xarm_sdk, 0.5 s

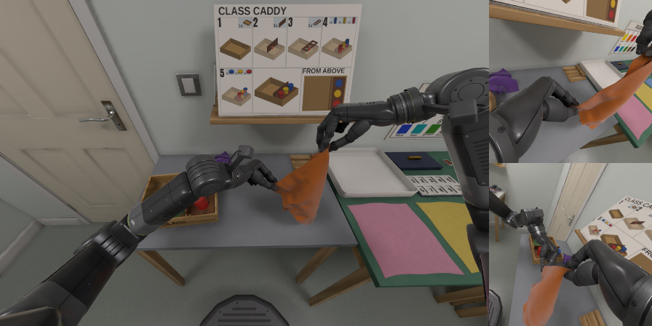R 411 -192 358, -4 40 -92, 49 81 33, 0, tips 14 38 125, 24 47 125, 7 50 126, -10 43 56, -22 42 50. L 408 -87 216, -16 -74 -65, -99 14 8, 0, tips 16 -39 126, 25 -49 125, 7 -49 127, -10 -43 56, -22 -42 51. Base. Head 0 42. Camera 94 -2 612, 72 0 -70, 0 -100 0
right.set_servo_cartesian([411.4, -192.3, 357.7, 159.9, -13.0, 153.6])
right.set_gripper_position(0)
right.move_thumb(13.7, 38.5, 125.2)
right.move_index(24.4, 47.3, 124.8)
right.move_middle(7.1, 49.7, 126.2)
right.move_ring(-10.5, 43.1, 55.8)
right.move_little(-21.9, 41.7, 50.4)
left.set_servo_cartesian([408.2, -86.9, 215.6, 173.2, -49.3, -93.1])
left.set_gripper_position(0)
left.move_thumb(15.9, -38.5, 125.8)
left.move_index(24.8, -48.8, 125.3)
left.move_middle(6.9, -49.5, 126.9)
left.move_ring(-10.0, -42.8, 56.0)
left.move_little(-21.7, -41.6, 51.1)
base.move(0.0, 0.0, 0.0)
head.move(-0.1, 42.0)

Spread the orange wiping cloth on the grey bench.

right.set_servo_cartesian([383.9, -201.6, 352.0, 167.3, -23.3, 141.2])
right.move_thumb(16.1, 52.6, 120.6)
right.move_index(22.3, 42.6, 123.0)
right.move_middle(5.9, 43.6, 122.9)
right.move_ring(-10.7, 43.4, 55.6)
right.move_little(-21.4, 41.7, 50.3)
left.set_servo_cartesian([380.9, -66.3, 238.8, 167.8, -47.1, -92.4])
left.move_thumb(16.1, -53.3, 121.2)
left.move_index(22.4, -42.8, 123.2)
left.move_middle(5.7, -41.8, 123.0)
left.move_ring(-10.2, -43.1, 55.9)
left.move_little(-21.0, -40.8, 51.8)
